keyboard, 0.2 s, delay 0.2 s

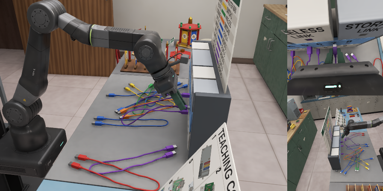R 130 449 754, 52 85 -8, -15 0 -99, 13. Base. Camera 591, 0 48 88, 100 0 0

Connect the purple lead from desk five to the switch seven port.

> d4 s1 x13
